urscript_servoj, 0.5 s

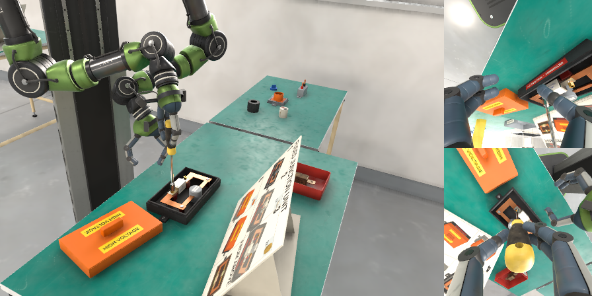R joints -61 4 108 -34 -89 -124, 341 126 224, -1 2 -100, -100 2 1, 22, tips 0 -21 145, 12 16 146, -12 20 145. L joints -78 -33 110 -40 -100 -27, 224 94 80, 37 -17 -91, 42 91 0, 59, tips 0 39 137, 12 -38 138, -12 -37 138. Torso joints 838. Base. Camera 1154 -188 685, -75 44 -49, 48 87 6
servoj([-1.0596, 0.0638, 1.8790, -0.5852, -1.5592, -2.1671]) # right
rq_move(211) # right
set_thumb([0.000, -0.021, 0.145]) # right
set_index([0.012, 0.016, 0.146]) # right
set_middle([-0.012, 0.020, 0.145]) # right
servoj([-1.3621, -0.5679, 1.9233, -0.6986, -1.7440, -0.4677]) # left
rq_move(135) # left
set_thumb([0.000, 0.039, 0.137]) # left
set_index([0.012, -0.038, 0.138]) # left
set_middle([-0.012, -0.037, 0.138]) # left
set_torso([0.838])
set_base([0.000, 0.000, 0.0000])

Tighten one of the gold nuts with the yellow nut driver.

servoj([-1.0853, 0.1093, 1.8416, -0.6909, -1.7308, -1.9467]) # right
rq_move(240) # right
set_thumb([0.000, 0.006, 0.133]) # right
set_index([0.012, -0.005, 0.137]) # right
set_middle([-0.012, -0.005, 0.135]) # right
servoj([-1.3653, -0.5667, 1.9246, -0.6983, -1.7483, -0.4673]) # left
set_middle([-0.012, -0.038, 0.138]) # left
set_base([0.000, 0.000, 0.0004])
